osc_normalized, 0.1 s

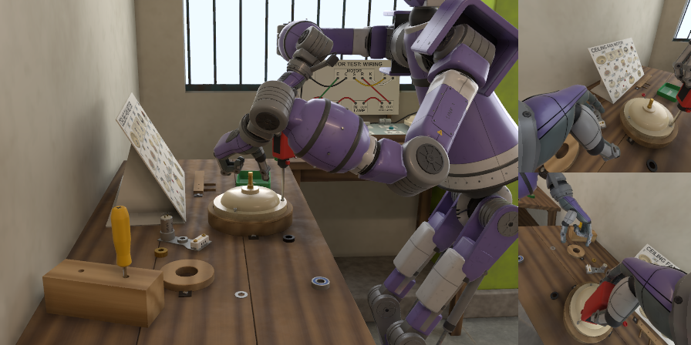R 419 52 234, -4 7 -100, 93 38 -1, 36, tips 16 13 124, 27 62 125, 7 66 124, -10 43 55. L 517 254 188, -24 -43 -87, -87 48 0, 47, tips 16 -4 124, 15 -89 126, 6 -43 74, -10 -40 66. Base. Camera 574 1307 509, -8 -95 -29, -100 8 1

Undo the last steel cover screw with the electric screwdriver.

[0.006, -0.001, -0.007, 0.000, 0.000, 0.000, 0.56, 0.000, 0.000, 0.000, 0.000, 0.000, 0.000, 0.000, 0.000, 0.000, 0.000, 0.000, 0.000, 0.000, 0.000, 0.000, 0.000, 0.000, 0.000, 0.03, 0.000, 0.000, 0.000, 0.000, 0.000, 0.000, 0.000, 0.000, 0.000, 0.000, 0.000, 0.000, 0.000, 0.000, 0.000]
